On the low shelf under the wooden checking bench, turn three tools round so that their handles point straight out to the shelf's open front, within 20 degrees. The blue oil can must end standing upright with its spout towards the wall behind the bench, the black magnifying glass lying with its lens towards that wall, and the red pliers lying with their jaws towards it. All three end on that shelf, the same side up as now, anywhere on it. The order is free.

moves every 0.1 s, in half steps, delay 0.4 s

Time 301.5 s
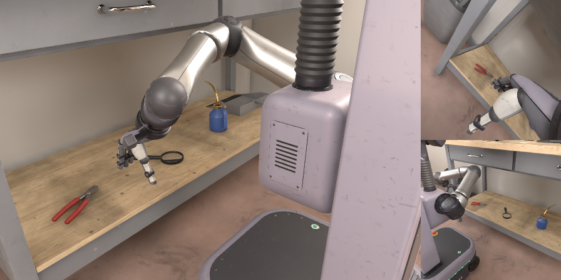C525 R461591407500600500425500566081t513490603i518589604m503590605r489590602e508533460

hold
R500504500
R500516500e500516500
R500532500e500534500
R500548500e500548500
R500560500e498554498
R500558500e498554498
R500556498e498552500
R500548500e500550500
R500548500e500550500
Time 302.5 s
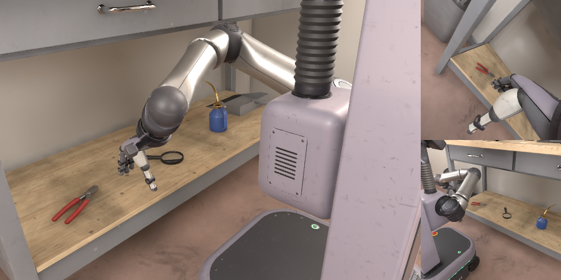C525 R461596407500600500425500566081t513490603i518589604m503590605r489590602e508538460

R502546500e502550500
R502548500e500550500
R500546500e500548500
R500534500e502542500
R500518500e502528500
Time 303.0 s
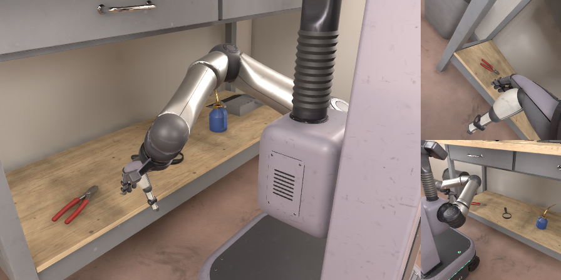C525 R460609407500600500425500566081t513490603i518589604m503590605r489590602e508550460

Re502512500
hold
hold
R498502502500498502500t500501500i500499500m500499500r500499500
R492506511499492506500t500505501i500495501m500495500r500495500
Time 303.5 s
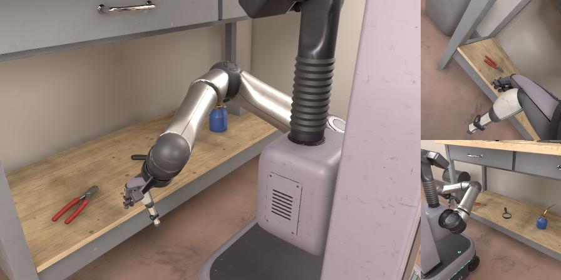C525 R461618407500600500425500566081t513490603i518589604m503590605r489590602e509560460

R484510527498486514500t500504501i500493501
R475514544495478523500t500505501m500495500r500495500
R468514556494474529500t500504501i500499500m500499500r500496500
R463516562493470531500t500512502i500496501m500498500
R462518567491468532500t500503500i500498500r500499500
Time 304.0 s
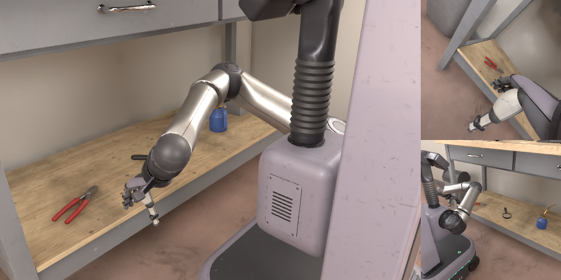C525 R460618408498600500423499564081t513493604i518585605m503587605r490587602e509560461

R460518569489468532500t500508501i500494501m500497500
R459518571489468530500t500495499i500502499m500499500
R457520574487468530500m500499500e563558577
R453522576487468530500t500495499e564568573
R452522580484468529500e563572563
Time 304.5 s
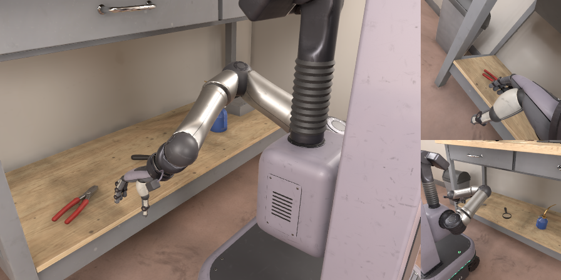C525 R451621420477597492413483547067t513501605i518579606m503583605r490582602e517563475

R446522583484466527500
R441524588486464525500
R435526591487462522500
R433526589497462519500
R430524582508462513500
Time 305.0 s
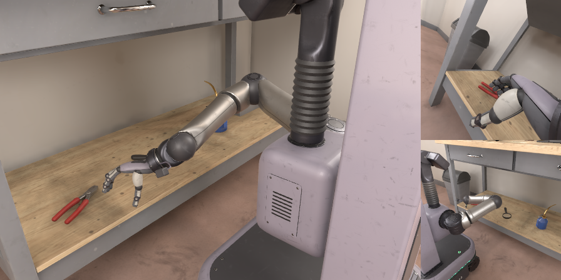C525 R440626436460588473410467528072t513497605i518582605m503582605r490582602e530575492

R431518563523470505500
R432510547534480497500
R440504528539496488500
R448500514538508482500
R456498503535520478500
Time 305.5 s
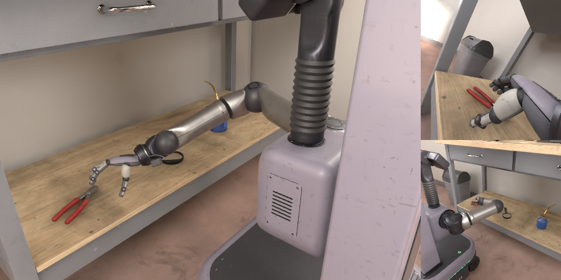C525 R425632455459581459410456503072t513497605i518582605m503582605r490582602e532582495

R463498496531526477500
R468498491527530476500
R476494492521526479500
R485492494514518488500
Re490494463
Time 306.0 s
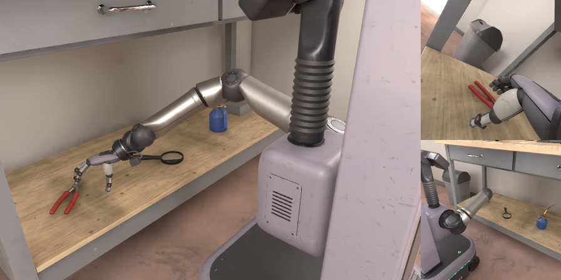C525 R414634460469593482406468493072t513497605i518582605m503582605r490582602e516568477

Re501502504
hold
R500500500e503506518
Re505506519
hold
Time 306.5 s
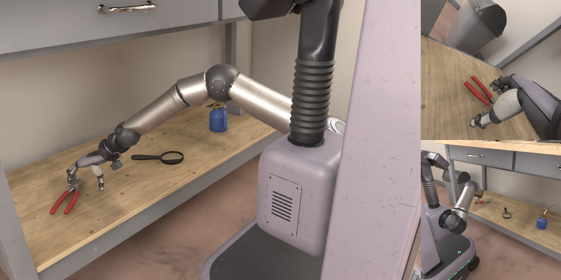C525 R410633460479598498402479504072t513497605i518582605m503582605r490582602e506559453

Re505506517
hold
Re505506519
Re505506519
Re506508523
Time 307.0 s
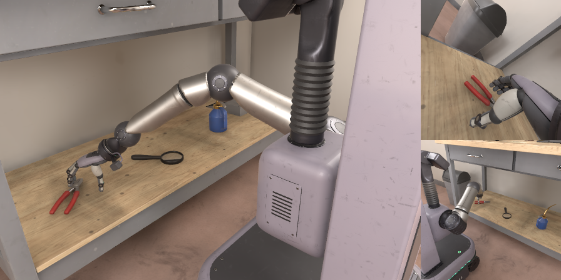C525 R410633460478598498402479503072t513497605i518582605m503582605r490582602e507560457

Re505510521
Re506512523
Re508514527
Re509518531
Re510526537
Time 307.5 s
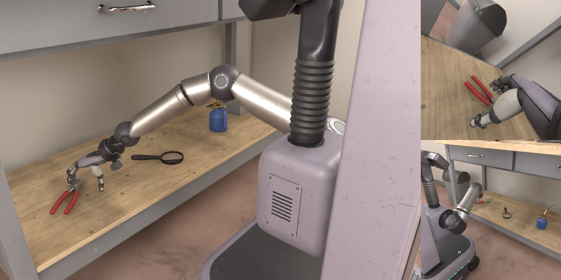C525 R410633460479598497402479503072t513497605i518582605m503582605r490582602e508561461

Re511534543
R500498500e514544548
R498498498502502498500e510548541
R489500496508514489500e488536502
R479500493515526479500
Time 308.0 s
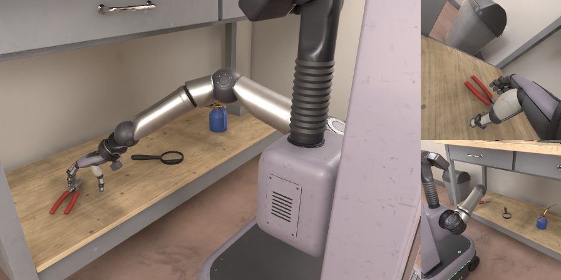C525 R410633460479598497402479504072t513497605i518582605m503582605r490582602e510565467

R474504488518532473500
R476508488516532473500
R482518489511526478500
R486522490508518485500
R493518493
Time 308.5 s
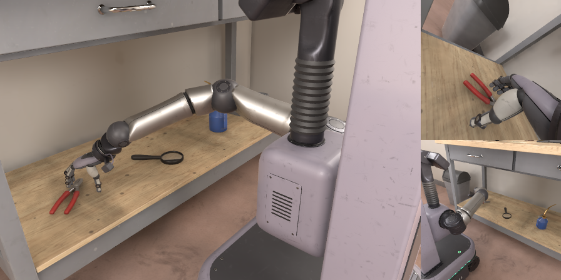C525 R408634459487599504402486512072t513497605i518582605m503582605r490582602e509573470

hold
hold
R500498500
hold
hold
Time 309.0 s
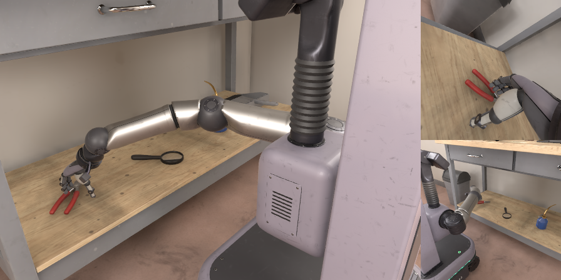C525 R405638458501599512404498527072t513497605i518582605m503582605r490582602e500579456

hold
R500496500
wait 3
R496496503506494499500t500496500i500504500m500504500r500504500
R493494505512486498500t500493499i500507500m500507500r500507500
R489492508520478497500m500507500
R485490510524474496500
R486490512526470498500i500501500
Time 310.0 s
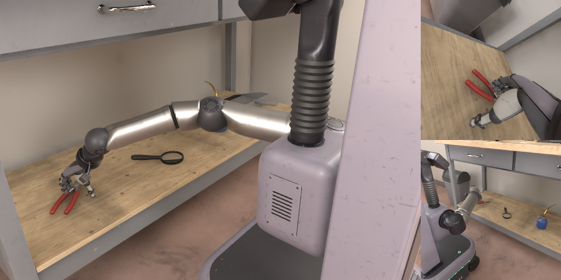C525 R405637458501599512404498527072t513497605i518582605m503582605r490582602e500580456

R484492513526468500500t500499500r500501500
R484492513529468502500
R484492513529468502500
R486490514529468504500
R486490514527468504500
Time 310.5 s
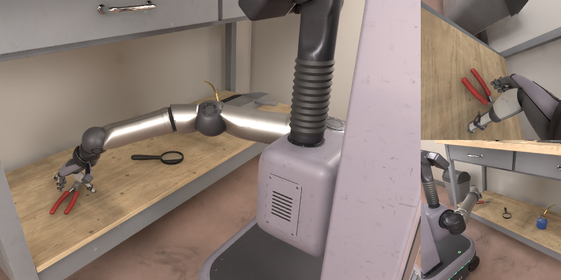C525 R402636460500597526401497511081t512491604i518589604m503589605r490589602e499582453

R486492514527468506500
R486494514526468508500
R486498514526470508500
R488504512524472508500
R489512510517476507500
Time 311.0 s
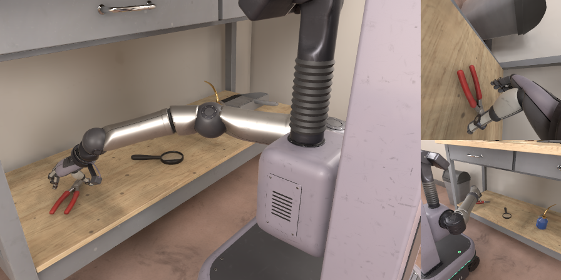C525 R399634464490589545401496485081t512490603i518589604m503589605r489590602e499582453

R493520507513482506500
R497516505
hold
hold
hold
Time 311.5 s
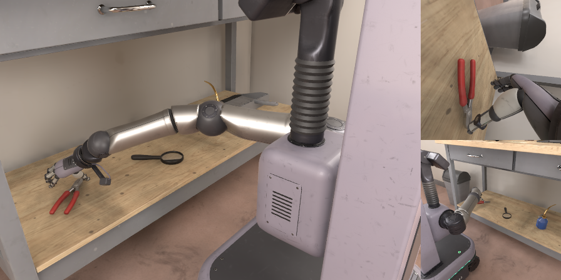C525 R395634467474579556407495463081t512490603i518589604m503589605r489590602e500582456

hold
R502502500500498500500e501506508
R502508502500496500500
R505512503500496500500
R505512503500496500500
R504512501500496500500
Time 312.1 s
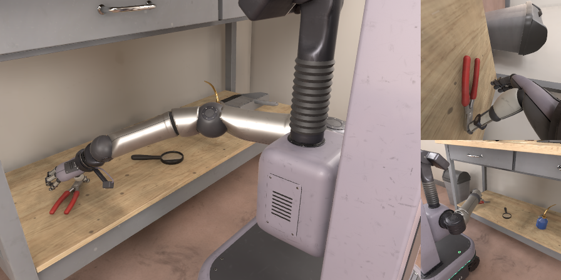C525 R395636468470576557409495459081t512490603i518589604m503589605r489590602e500584456

R502512502500496500500
R502510502500496500500
R503510504500496500500
R505512503500496500500
R503512504500496500500
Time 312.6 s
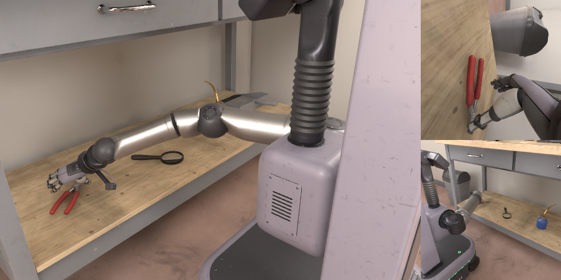C525 R395639468469577556410495456081t512490603i518589604m503589605r489590602e501585458

R502512502
R502512502500496500500
R502512502
R502512502
R502512500500498500500
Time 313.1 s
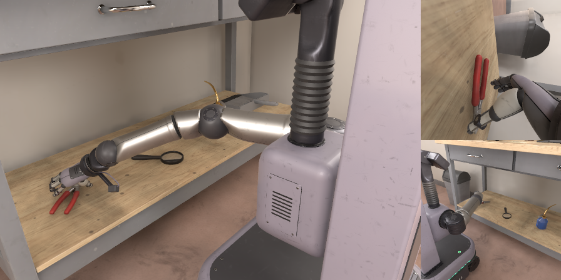C525 R396642469467577555412495454081t512490603i518589604m503589605r489590602e501586459

R502512500
R502512500
R502514500
R500498500500500500500
Ri502498501
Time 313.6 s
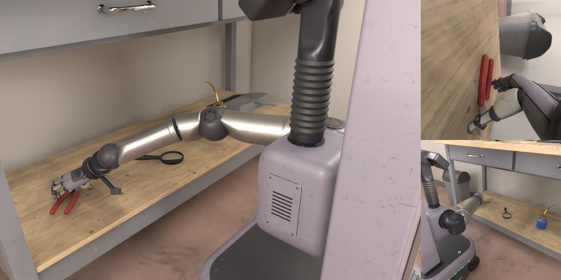C525 R396645469466577554412495452081t512490603i518589604m503589605r489590602e501588460

Ri503497501
hold
hold
hold
Rt500505501i501495502m500498500r500498500
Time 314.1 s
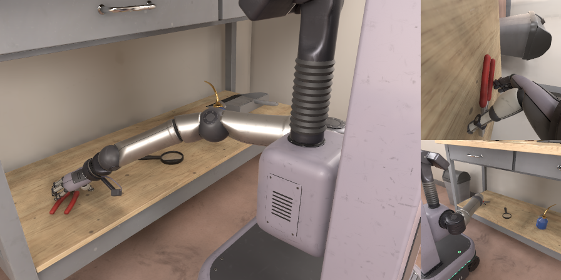C525 R396646469465577554413494451081t512490603i517590604m503589605r489590602e501589460

R500500502t500514501i500496501m500489500r500489500
Rt500515501m500488500r500488500
R501500504t500512500i499500500m500488500r500489500
R501500504t500503500i500501500m500489500r500490500
R499500506502500500500t500504500m500495500r500495500
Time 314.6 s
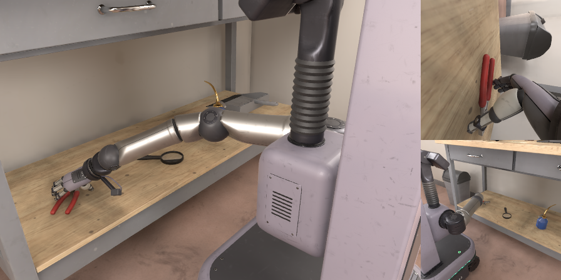C525 R396646469465577554413494452081t513491604i518589604m503589605r489589602e501588460

Rt500501500m500499500r500500499
Rt500508500i500495502m500500499r500503500
Rt501516498i500490503m500497499
R498500502t502525495i500485503m500494499
Rt502522495i500485503m500494500
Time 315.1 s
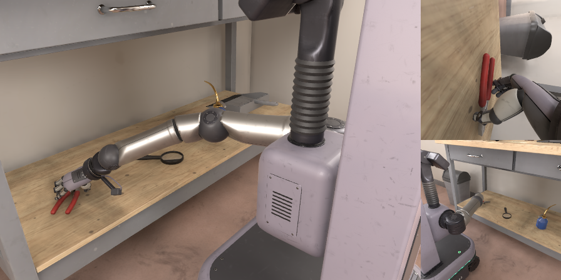C525 R396646470465577554413495451061t513506605i517589604m503572605r490572602e501589460

Rt501518495i500486501m500492499r500498500
R500500500t500512498i500488501m500494500r500494500
Rt500508499i500492501m500496500
Rt499504499i501496500m500498500
Rt499502499i501498500m501500500
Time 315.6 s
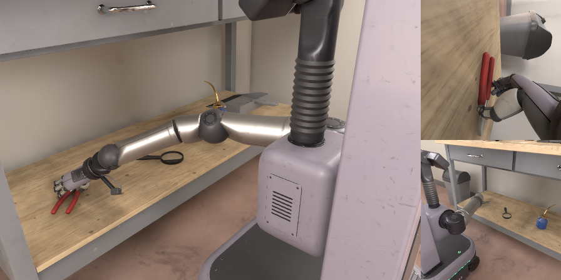C525 R395645470465576554413495451043t514520604i517583606m503568604r489575602e501590460

Rt499500500i501499500m501501500
Rt500503499
Rt500511498i500493501m500498500
Rt501521494i499487501m500495499
Rt502523493i499485501m500493499
Rt502523493i500485501m501491499r500499500
R500496500i500485500r500498500
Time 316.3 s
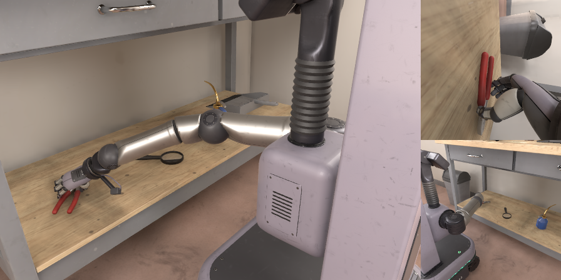C525 R395645470465576554413495451042t513519604i517580606m503567605r490570602e501590460

R500492500m501491498
Rt502523493
Rt502524492i500485500m500490498r500498500
Ri501483499m500494499r500496500
Rt503520493i501481499m500496500r500496500
Rm500497500r500497500
R503500495500498500500t503521493i501481499r500498500
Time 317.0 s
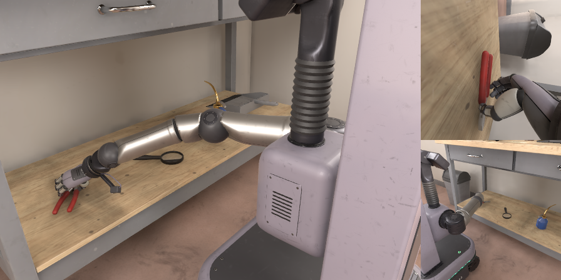C525 R395644471465576555413495452031t512525603i516577606m504560603r490568602e501589460

R516500501500490500500m500498500r500498500
R532506509500480498500t503521492i501482499m500497500r500497500
R552506520500470498500i501480498
R569506530499464496500i502479499
R580506534499458496500
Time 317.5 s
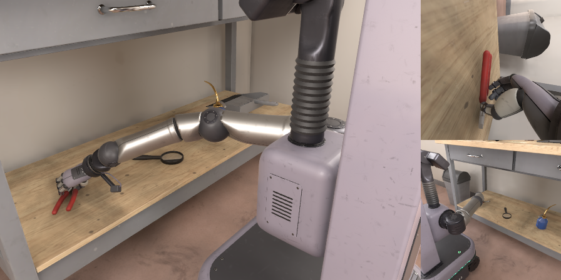C525 R396644471465576554413494451023t512528603i516574605m504554603r490563602e501589460

R584506535502456498500
R585504537502454498500t501513494
R585504539502452498500i503477499
R585504541502452498500
R583506542502452498500
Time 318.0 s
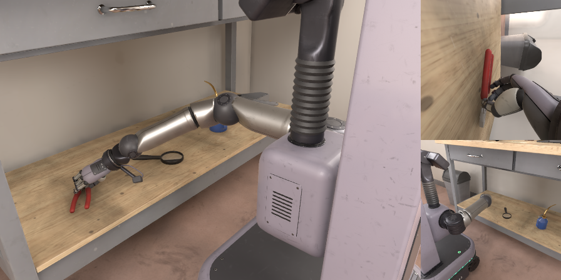C525 R407644476453577543427494432019t514534601i515580605m504551603r490561602e511584476

R577506539502456500500
R568506534502462500500t501512495i503478500m500501500
R553506526502470498500
R539508518504478497500
R524508510504486497500t501511495
